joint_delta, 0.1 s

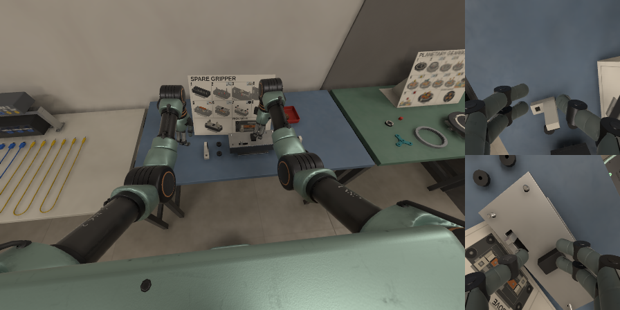R joints 44 -5 58 -4 -101 -145, 633 -192 922, 0 0 -100, -85 53 0, 31, tips 0 -25 146, 12 24 147, -12 24 147. L joints 44 -10 56 -7 -101 165, 630 149 921, 0 0 -100, 94 -35 0, 31, tips 0 24 145, 12 -24 146, -12 -24 146. Torso joints 781. Base. Camera 125 -7 1530, 54 -5 -84, -10 -100 0

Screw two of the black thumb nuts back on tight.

R500509500507499375499t500500500i500500500m500500500 L499501501501502498501t500500500i500500500m500500500 B500500500
